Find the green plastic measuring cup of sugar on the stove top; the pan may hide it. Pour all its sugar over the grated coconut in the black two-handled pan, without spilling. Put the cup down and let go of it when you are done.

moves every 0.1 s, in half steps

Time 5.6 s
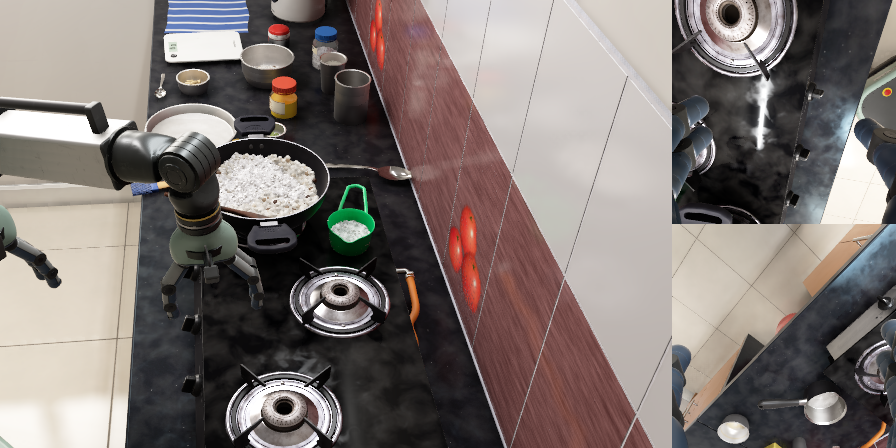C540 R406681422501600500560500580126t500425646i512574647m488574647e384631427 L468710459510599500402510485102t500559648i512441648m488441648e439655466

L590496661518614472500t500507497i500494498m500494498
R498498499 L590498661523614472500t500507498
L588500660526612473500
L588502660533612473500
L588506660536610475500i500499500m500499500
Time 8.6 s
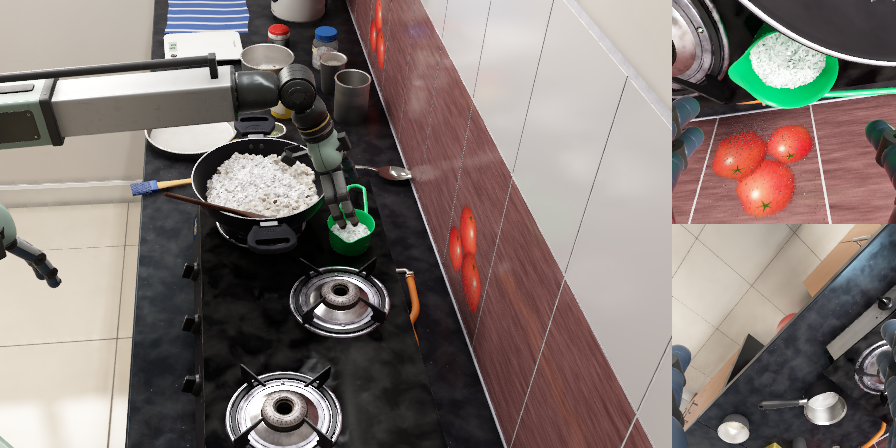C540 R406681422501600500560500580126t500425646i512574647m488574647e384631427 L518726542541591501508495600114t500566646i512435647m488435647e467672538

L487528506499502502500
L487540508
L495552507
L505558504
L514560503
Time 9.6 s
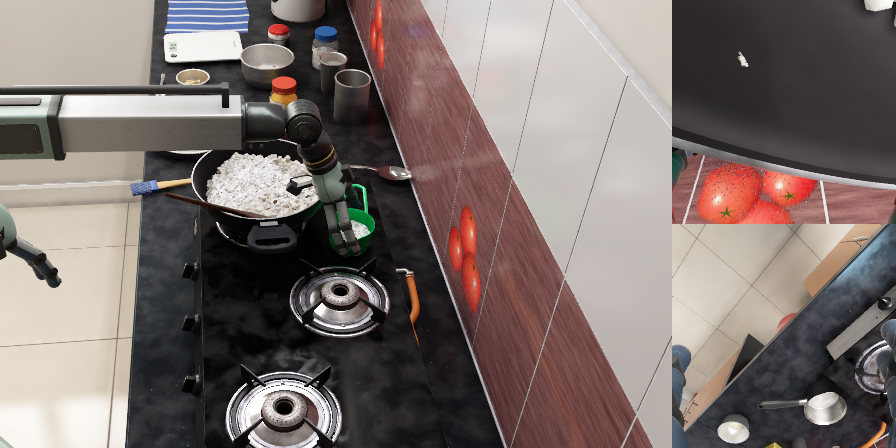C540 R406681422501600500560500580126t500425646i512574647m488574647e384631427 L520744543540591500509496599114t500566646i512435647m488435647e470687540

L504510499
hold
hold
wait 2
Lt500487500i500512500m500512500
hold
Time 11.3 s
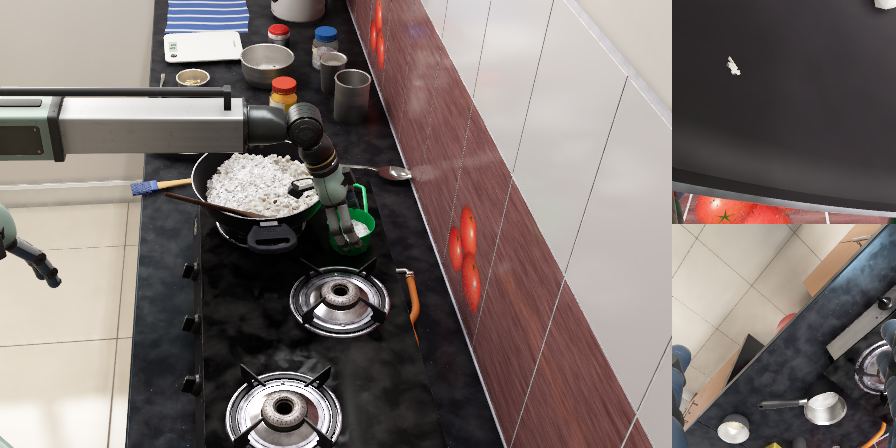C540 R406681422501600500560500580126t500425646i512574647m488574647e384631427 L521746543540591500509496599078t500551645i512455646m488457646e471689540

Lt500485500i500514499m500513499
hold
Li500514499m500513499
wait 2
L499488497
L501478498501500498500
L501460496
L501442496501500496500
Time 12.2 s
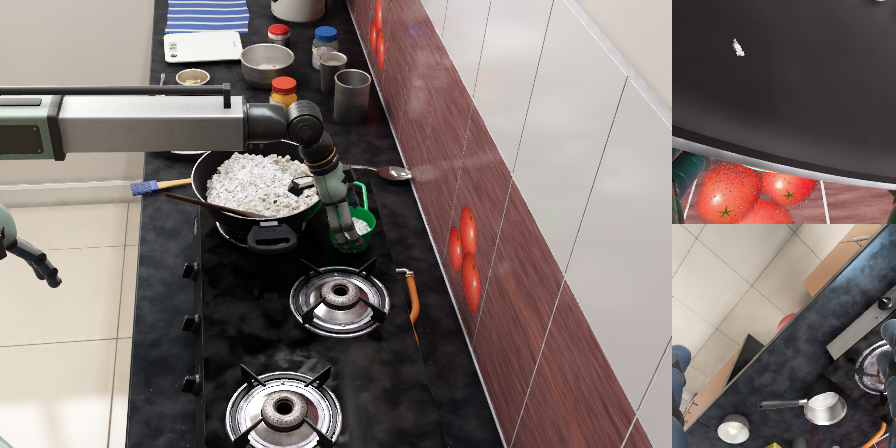C540 R406681422501600500560500580126t500425646i512574647m488574647e384631427 L521743543541591500509496599077t500550645i512455647m488458646e471687540

L501416496502500494500
L501396496501498492500
L497382497492484493500
L491380497482466496500
L481390500468444501500
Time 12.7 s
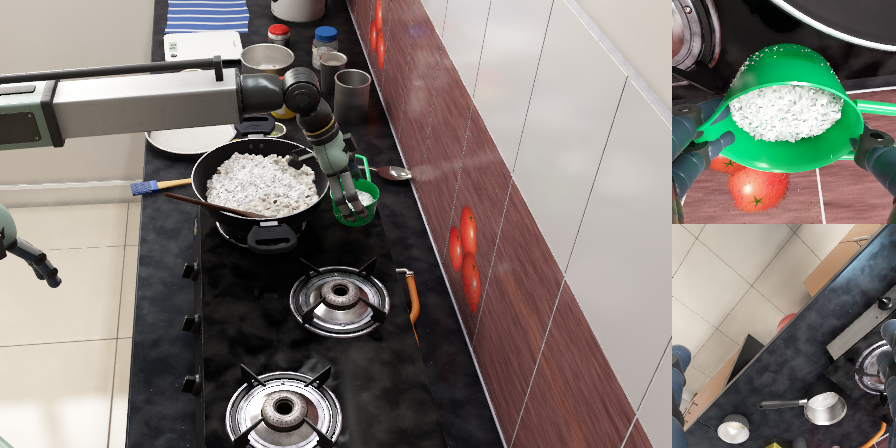C540 R406681422501600500560500580126t500425646i512574647m488574647e384631427 L521725543544590501502498600077t500550645i512456647m488458646e469672539

L472406501458428506500
L463428504451418513500
L452446504449416520500
L443460506447416524500
L432470506448416528500
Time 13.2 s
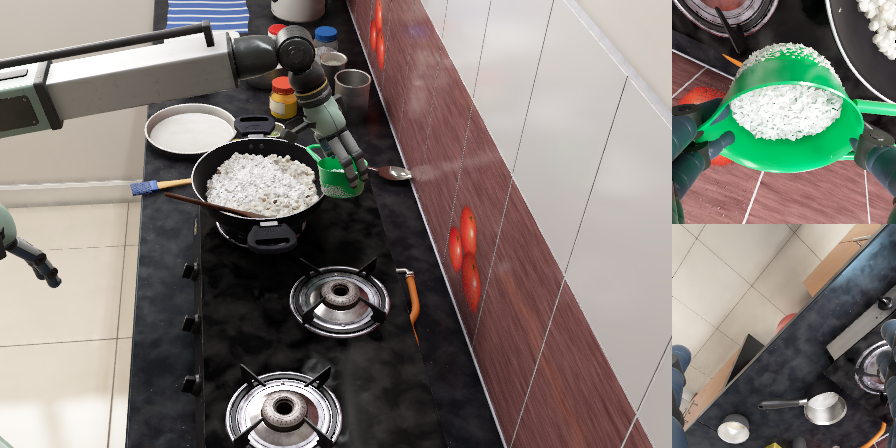C540 R406681422501600500560500580126t500425646i512574647m488574647e384631427 L514711543538592494451525584077t500550645i512456647m488458647e466659543

L423480507448416528500
L415490508449416531500
L410496509450418534500
L408502510451418538500
L408508510451420542500
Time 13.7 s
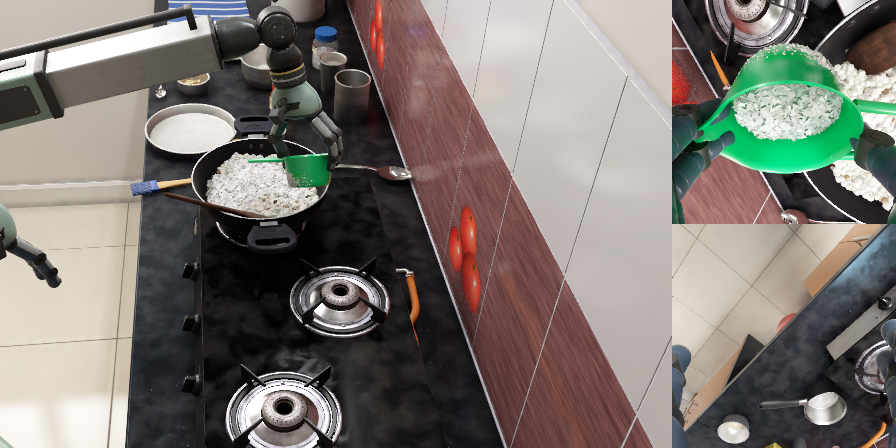C540 R406681422501600500560500580126t500425646i512574647m488574647e384631427 L497709545525595479411531533077t500550645i512456647m488458647e458656552

L410512509453422545500
L421514508456428546500
L434514507461436544500
L454512505470450536500
L469510504479462529500
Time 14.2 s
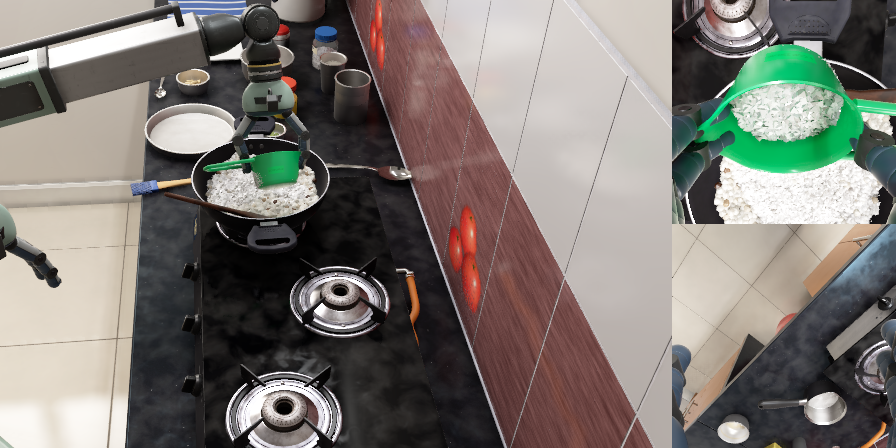C540 R406681422501600500560500580126t500425646i512574647m488574647e384631427 L483712546513592463402507484076t500550645i512456647m488458646e451661563

L483506500487478519500
hold
L496498499
hold
hold
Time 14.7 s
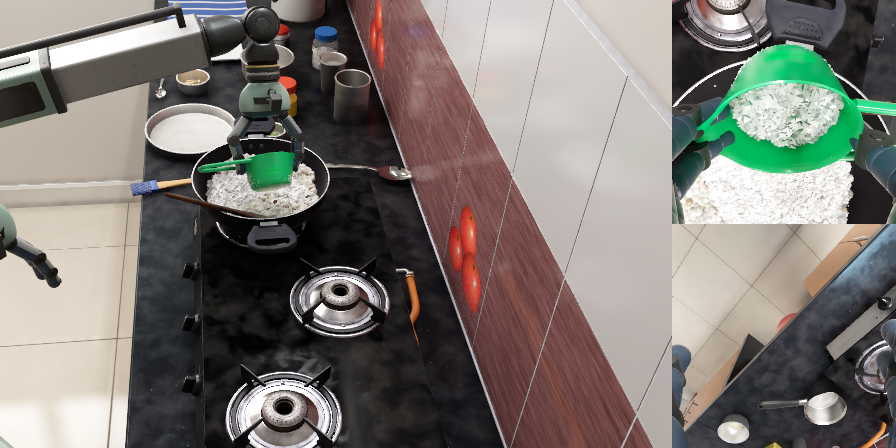C540 R406681422501600500560500580126t500425646i512574647m488574647e384631427 L480713547508590457404495471076t500550645i512456647m488458646e452662565

hold
hold
hold
hold
hold
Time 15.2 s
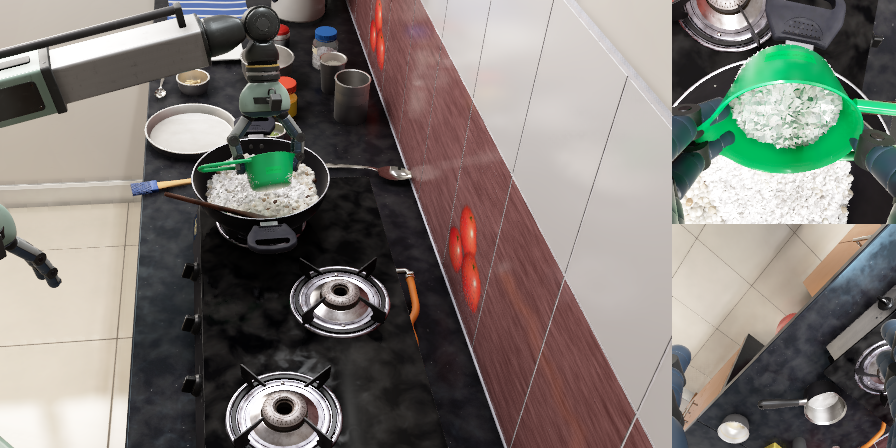C540 R406681422501600500560500580126t500425646i512574647m488574647e384631427 L480713547508590457404495472076t500550645i512456647m488458646e452662565

hold
hold
hold
hold
L497498501492500497500
L497500503483498494500
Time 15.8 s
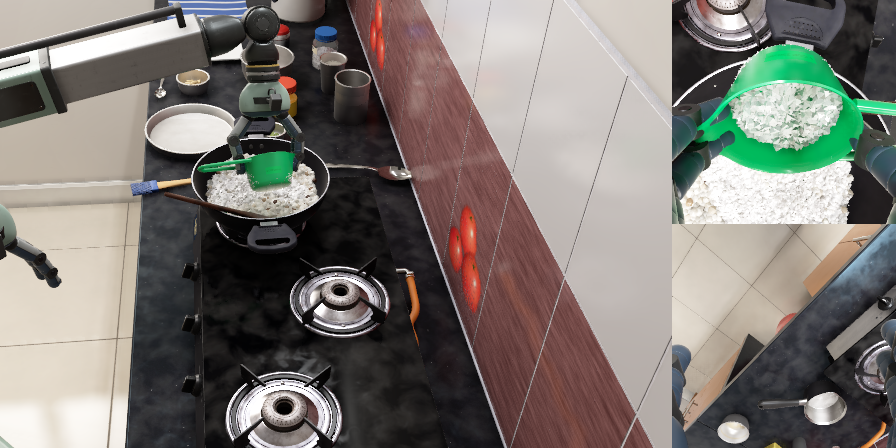C540 R406681422501600500560500580126t500425646i512574647m488574647e384631427 L480713547508590457404495472076t500550645i512456647m488458646e452662565

L497504509468498489500
L495506513457500485500
L494508517449500482500
L492506516447500482500
L492506516451500483500
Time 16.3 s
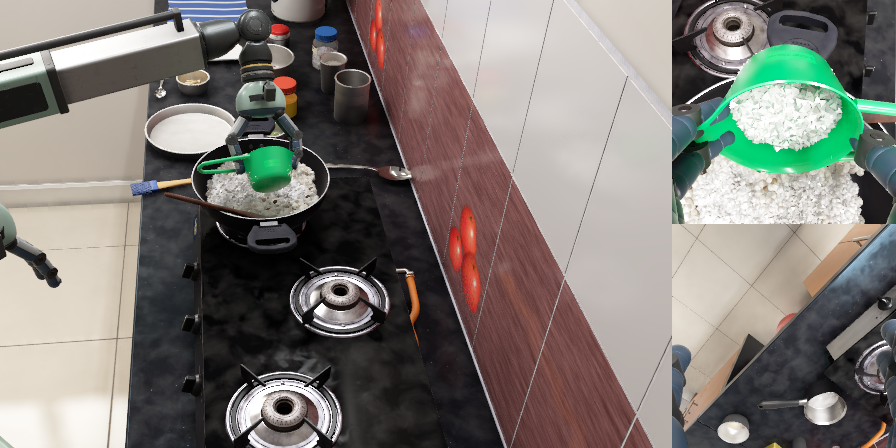C540 R406681422501600500560500580126t500425646i512574647m488574647e384631427 L480715549516574434404496472076t500550645i512456647m488458646e447672578

L493504514457500485500
L494502513462500487500
L494502511466500488500
L494500511468500489500
L494500511470500489500
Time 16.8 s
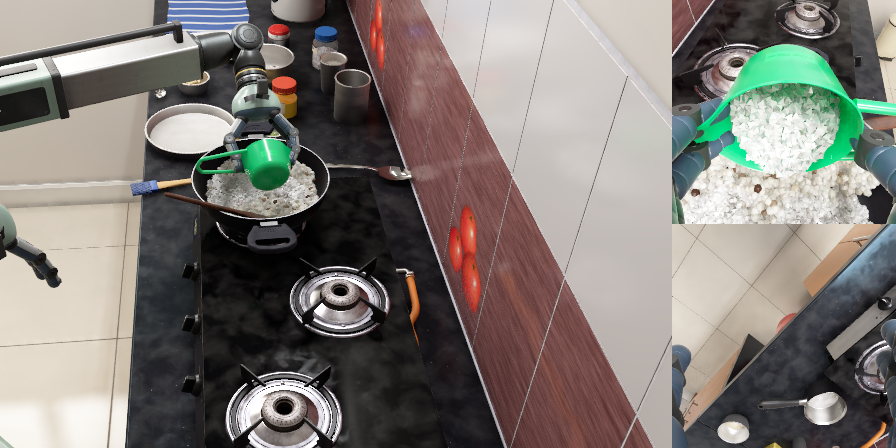C540 R406681422501600500560500580126t500425646i512574647m488574647e384631427 L479715551522552417404497473076t500550645i512456647m488458646e444683589

L496498511470500489500
L496496511470500489500
L494494511468500489500
L494494511468500489500
L494490511468500489500
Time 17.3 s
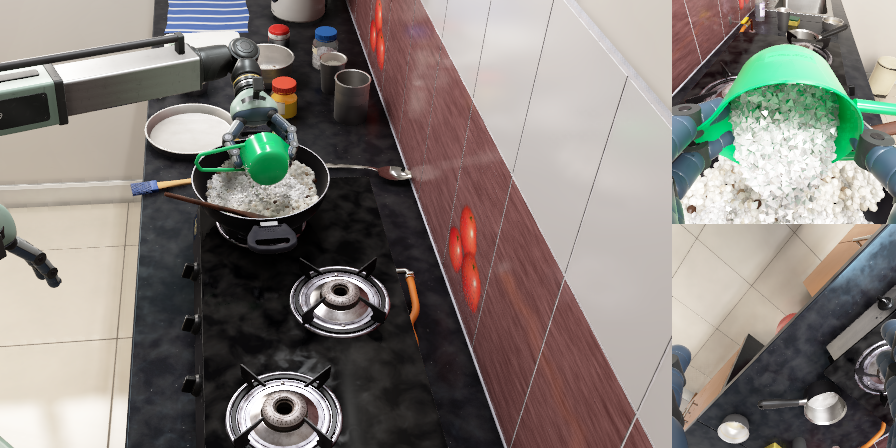C540 R406681422501600500560500580126t500425646i512574647m488574647e384631427 L478715553525532409404499474076t500550645i512456647m488458646e442693596

L494488511470500489500
L495486509470500489500
L495484509470500489500
L495484509470500489500
L495484509472500490500
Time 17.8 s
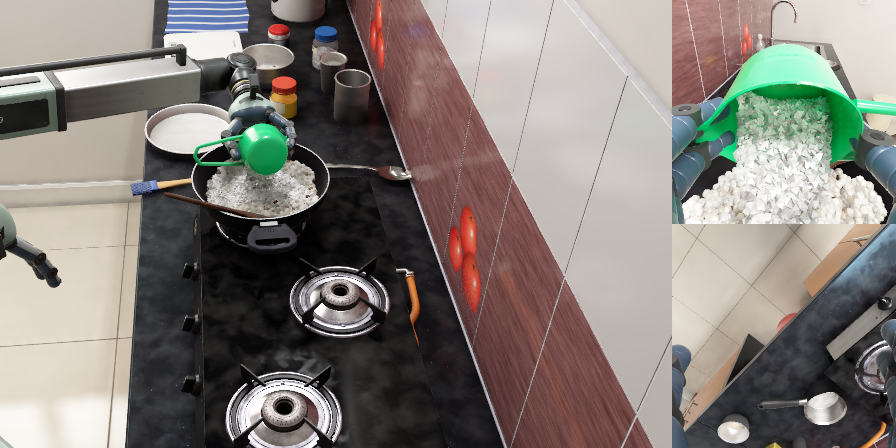C540 R406681422501600500560500580126t500425646i512574647m488574647e384631427 L478712555526511404404500474076t500550645i512456647m488458646e441702600

L495486507477500492500
L496490505483500494500
L497492501489500496500
hold
hold
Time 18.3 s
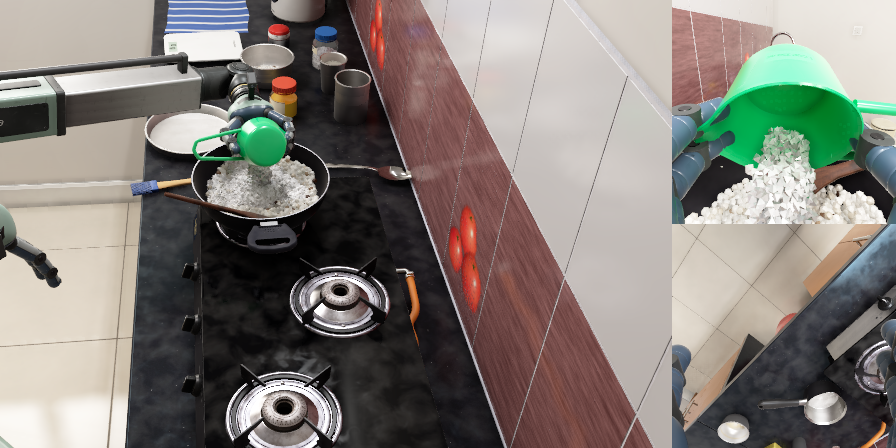C540 R406681422501600500560500580126t500425646i512574647m488574647e384631427 L477710557526498404404501474076t500550645i512456647m488458647e440707601

hold
hold
hold
hold
hold
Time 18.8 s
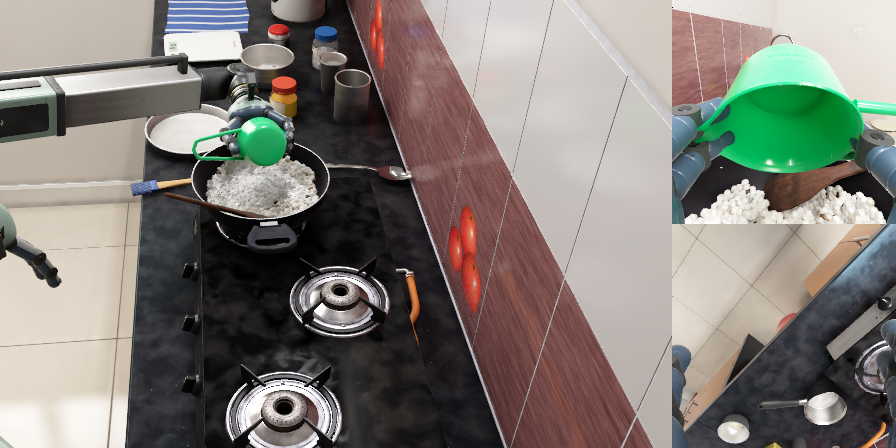C540 R406681422501600500560500580126t500425646i512574647m488574647e384631427 L477710556526498404404501474076t500550645i512456647m488458647e440707601

hold
hold
hold
hold
hold
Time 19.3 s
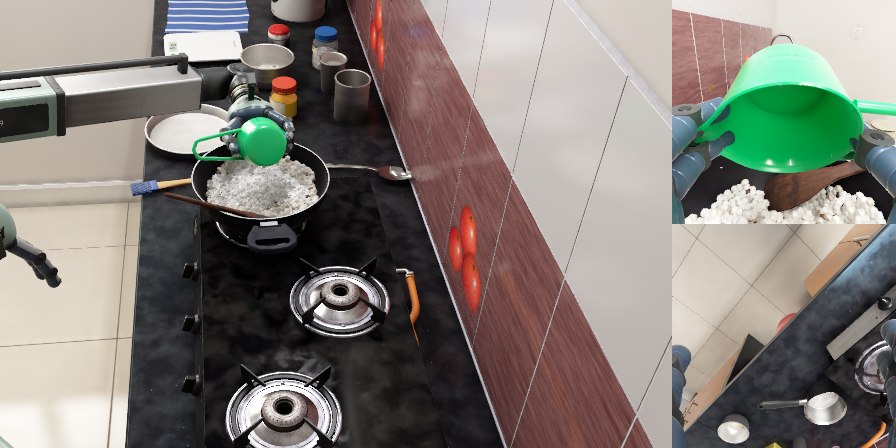C540 R406681422501600500560500580126t500425646i512574647m488574647e384631427 L477710556526498404404501474076t500550645i512456647m488458647e440707601

hold
hold
hold
hold
hold
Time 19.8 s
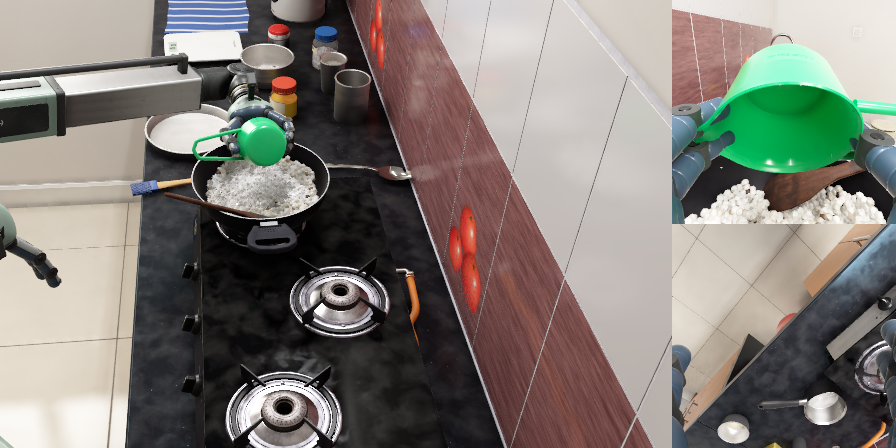C540 R406681422501600500560500580126t500425646i512574647m488574647e384631427 L477710556526498404404501474076t500550645i512456647m488458647e440707601

hold
hold
L505494498509500493500
L512490496520498484500
L524484491540498471500
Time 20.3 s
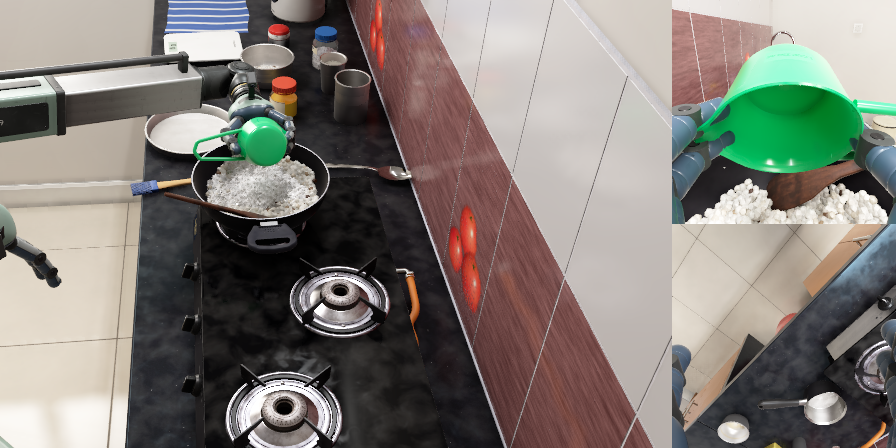C540 R406681422501600500560500580126t500425646i512574647m488574647e384631427 L478710556526500404404505474076t500550645i512456647m488458647e441705601

L539480486555498458500
L556476479572502447500
L570474476583506438500
L581474473591512434500
L586478471595518434500
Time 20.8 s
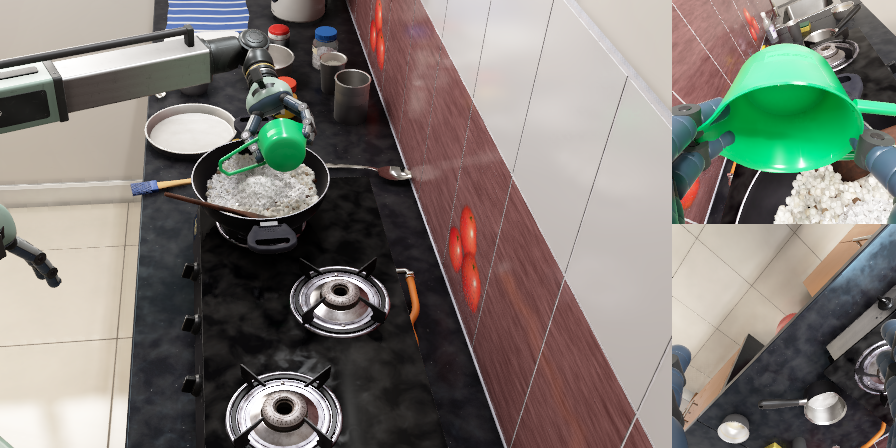C540 R406681422501600500560500580126t500425646i512574647m488574647e384631427 L489707553531534411413547488076t500550645i512456647m488458647e448686595

L589482470596524436500
L587488469598530439500
L583492469596534442500
L578500470597538445500
L569508471597542451500
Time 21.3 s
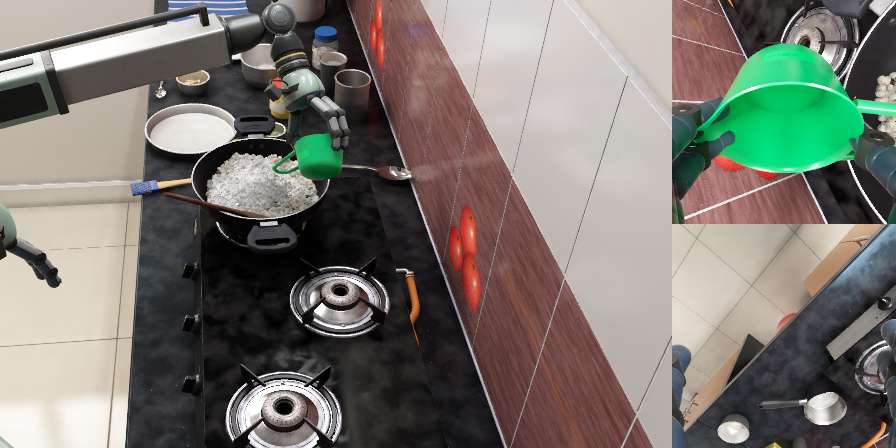C540 R406681422501600500560500580126t500425646i512574647m488574647e384631427 L504706548537567435438570537076t500550645i512456647m488458647e460667576

L564516474598546456500
L555526475598552462500
L548538477600556469500
L539558480599562477500
L531576483594562486500
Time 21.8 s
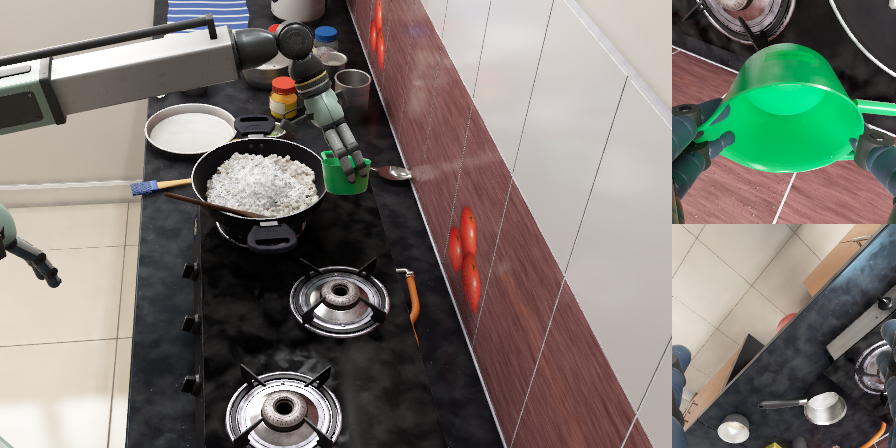C540 R406681422501600500560500580126t500425646i512574647m488574647e384631427 L517713544543587477482533593076t500550645i512456647m488458647e466663553

L522596486576552495500
L514608490553540499500
L506614494531524502500
L501610498
L498594499505504504500
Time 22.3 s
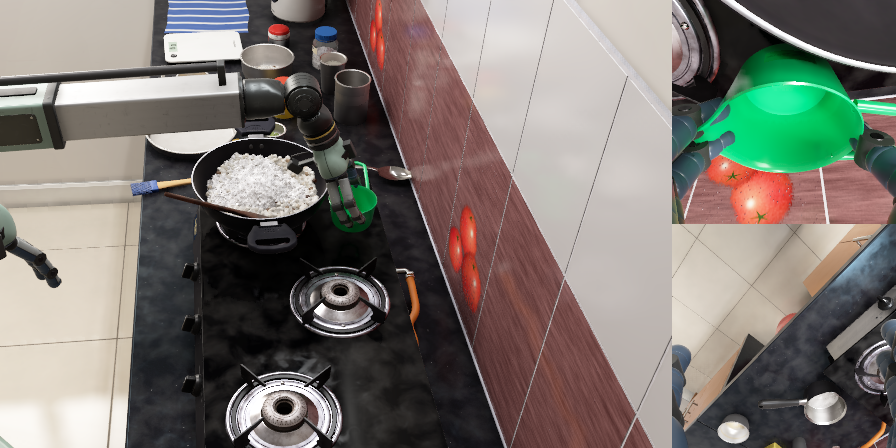C540 R406681422501600500560500580126t500425646i512574647m488574647e384631427 L521733543542591499509497600076t500550645i512456647m488458647e470679541

L496574499
L496552499
L496536499
L498524499
L498514499
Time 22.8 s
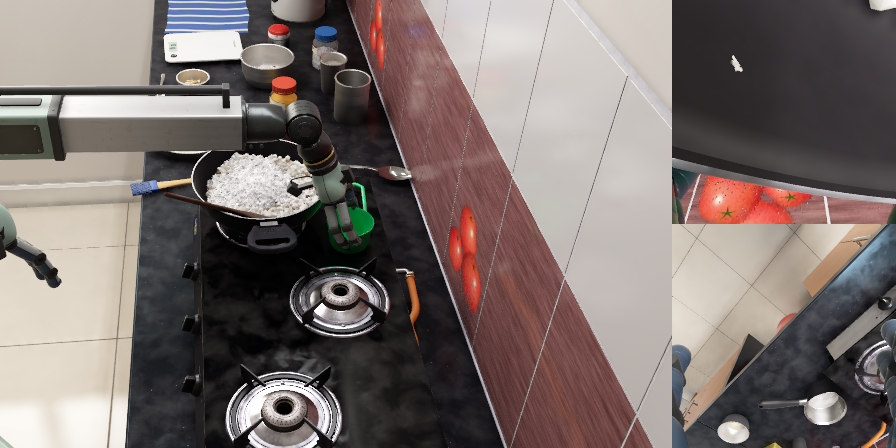C540 R406681422501600500560500580126t500425646i512574647m488574647e384631427 L520745543541591499510497599076t500550645i512456647m488458647e470688541

hold
L498502499
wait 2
Lt500493500i500507500m500507500
Lt500501500i500501500m500501500
Lt500502500i500498500m500498500
Lt500504500i500496500m500496500
Lt500509500i500488500m500486500
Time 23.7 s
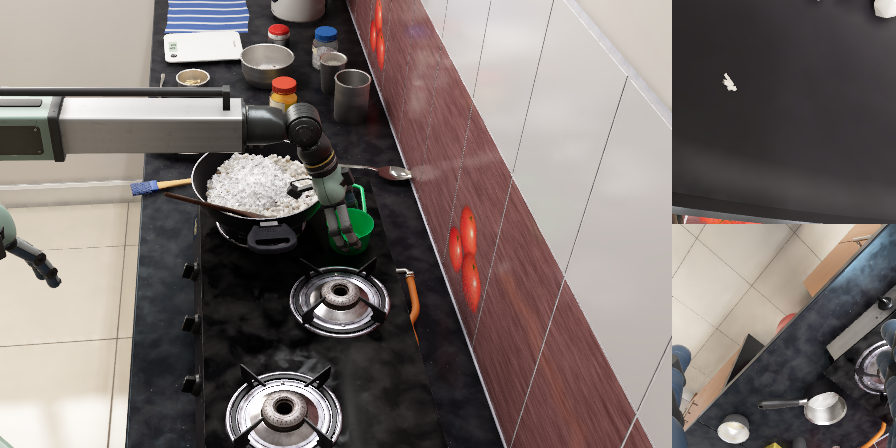C540 R406681422501600500560500580126t500425646i512574647m488574647e384631427 L520746543541591499510497599082t500553645i512453647m488455647e470689541

Lt500518499i500479499m500477499
Lt500514500i500484500m500482500
Lt500506500
hold
hold
Lt500499500
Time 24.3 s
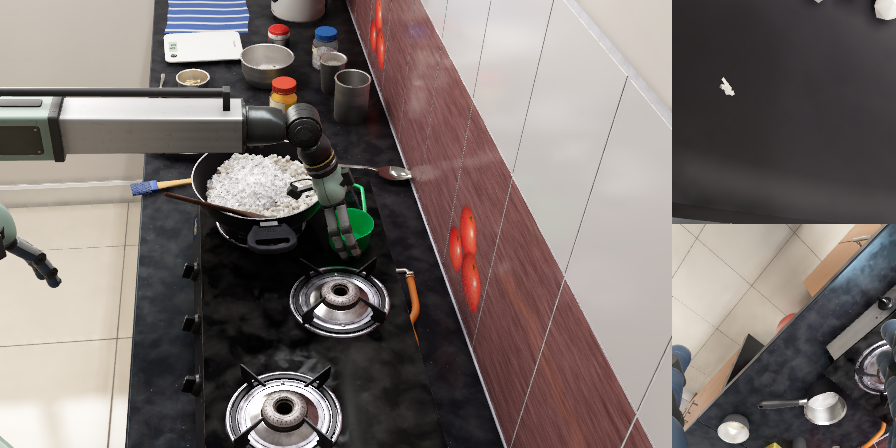C540 R406681422501600500560500580126t500425646i512574647m488574647e384631427 L520746543541591499509497600115t500567645i512435647m488434647e470689541

hold
L498496499
L496492499
L492484497
L490474499
L484460499
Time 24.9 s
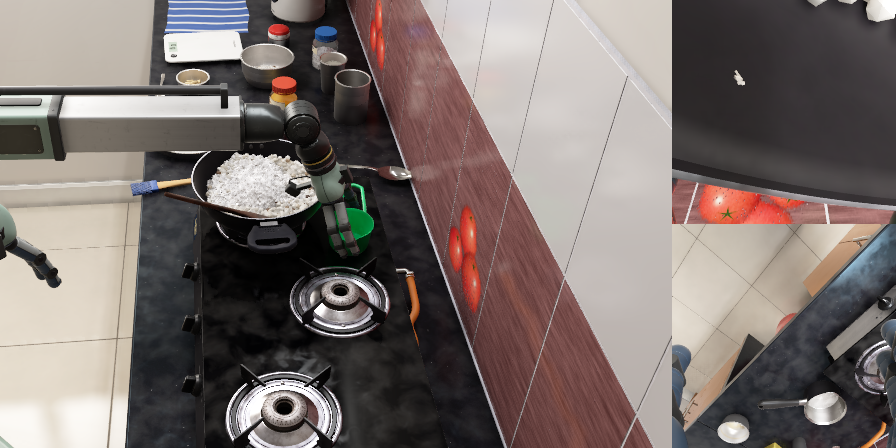C540 R406681422501600500560500580126t500425646i512574647m488574647e384631427 L519744543541591499510497600115t500566645i512435647m488434647e470688541

L475442500
L466422501
L458406500
L453394501
L449390499
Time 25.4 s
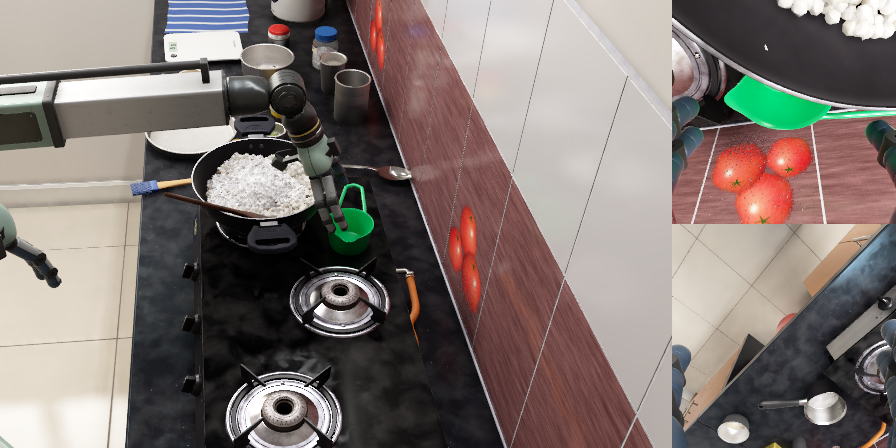C540 R406681422501600500560500580126t500425646i512574647m488574647e384631427 L512728544541591499510497600115t500566645i512435647m488434647e463676541

L451392500
L456402499
L464418500
L473438499
L482458498
